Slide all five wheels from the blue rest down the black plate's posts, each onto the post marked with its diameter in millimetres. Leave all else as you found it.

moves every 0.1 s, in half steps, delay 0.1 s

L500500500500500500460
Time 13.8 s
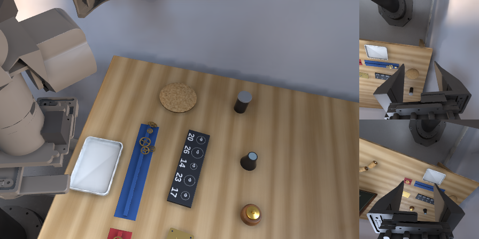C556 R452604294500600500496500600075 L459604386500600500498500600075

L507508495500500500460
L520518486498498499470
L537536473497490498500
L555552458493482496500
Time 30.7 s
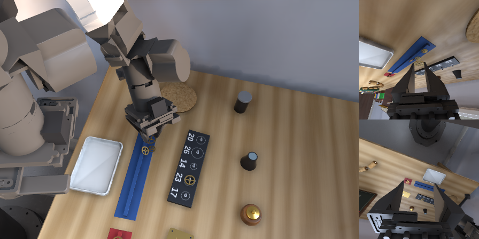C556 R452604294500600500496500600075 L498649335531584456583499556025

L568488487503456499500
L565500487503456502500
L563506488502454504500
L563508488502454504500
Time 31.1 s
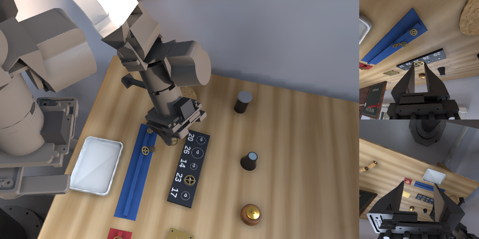C556 R452604294500600500496500600075 L511646333542584466566497575025

L563510488502456504500
L561512487501458503500
L548518489501470503500
L532524493
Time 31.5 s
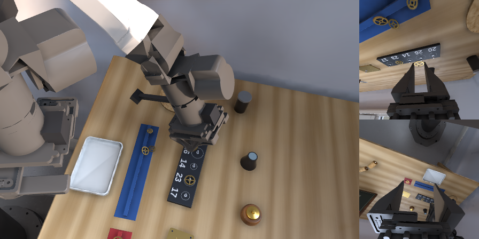C556 R452604294500600500496500600075 L522648331548585479544497590025

L515522497501494503500
hold
hold
hold
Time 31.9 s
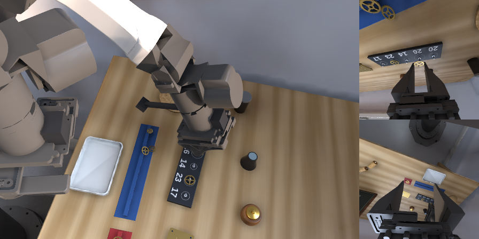C556 R452604294500600500496500600075 L525650330549585480541498591025

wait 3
L500510504504504500500
L500514507507510500500
hold
L497508501
hold
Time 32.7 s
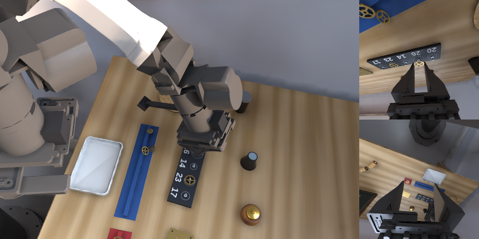C556 R452604294500600500496500600075 L525651331548585481544495589025

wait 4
L502498501500500500500
L502492501500498500500
L497504501499498502500
L494516506500498504500
L492516502
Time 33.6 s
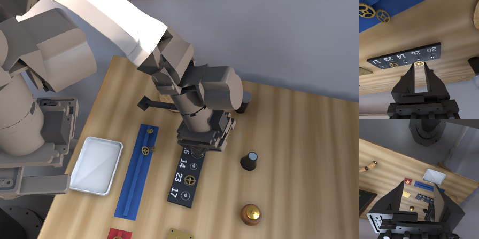C556 R452604294500600500496500600075 L525651331548586481544495590025

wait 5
L496514502
L497516501
L497518501
L500520504
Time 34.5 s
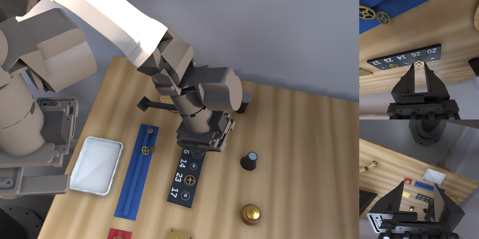C556 R452604294500600500496500600075 L524652331548586481544495590025

L497516501500500500500
hold
hold
hold
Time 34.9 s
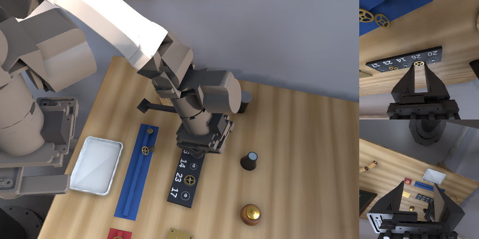C556 R452604294500600500496500600075 L524653331548586481544495590025

L499504502500500500510
L501498503
hold
hold
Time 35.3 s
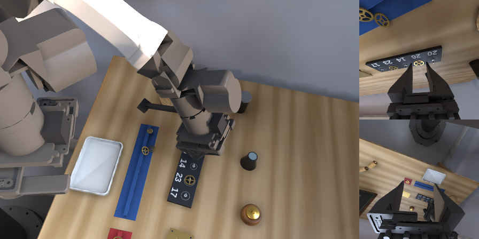C556 R452604294500600500496500600075 L524653331548586481544495590035

hold
L500500500
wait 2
L501482505500502500496
L499466506500508500500
L494456506499520497500
L488452509498532496500
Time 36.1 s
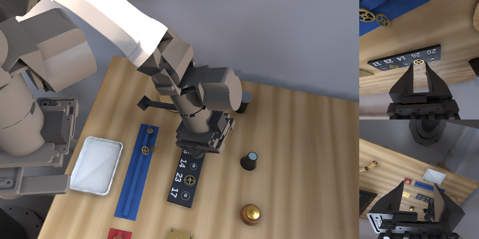C556 R452604294500600500496500600075 L524651331547586480546495589031

L479460513496540495500
L470470515496542495500
L462482517497544494500
L458488517498544496500
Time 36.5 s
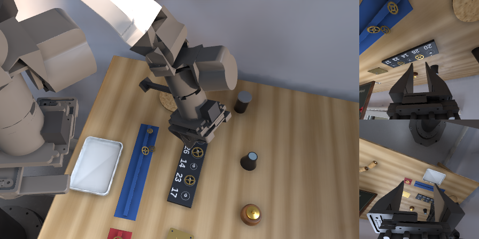C556 R452604294500600500496500600075 L520645334543584468565496576031

L456492516498544496500
L458494517498544496500
L458498517498544496500
L458500517497544498500
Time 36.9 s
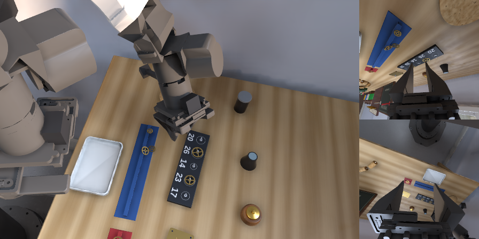C556 R452604294500600500496500600075 L512645336534584457583496556031

L458500517497544498500
L455502518497544498500
L455504518497544498500
L456508516496544500500
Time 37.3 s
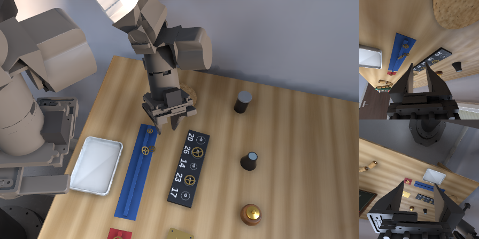C556 R452604294500600500496500600075 L505646339522583448594495533031

L456512516496544500500
L458516517497542501500
L466526515497530501500
L474534513
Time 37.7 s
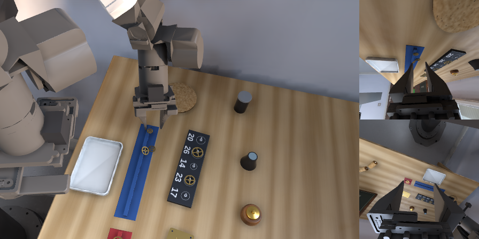C556 R452604294500600500496500600075 L498649342508582443600496509031

L481534509
L485524505501502503500
hold
hold
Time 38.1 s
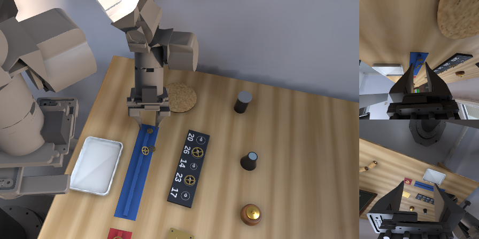C556 R452604294500600500496500600075 L495652343506581442600496504031

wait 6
L499512502
L503516502
L504516500
L506512501
L505506503499500497500
